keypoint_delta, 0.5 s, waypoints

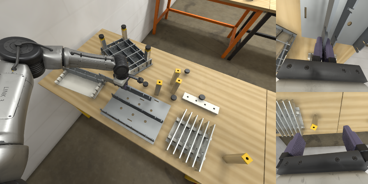R 539 394 53, 0 100 0, 92 0 -39, 94. L -82 588 379, 0 100 0, -46 0 -89, 5. Base. Head 23 60. Camera 704, 0 87 50, 100 0 0

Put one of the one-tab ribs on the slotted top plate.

R500500500500499501500500501 L608506465503499504500499494 B500500500
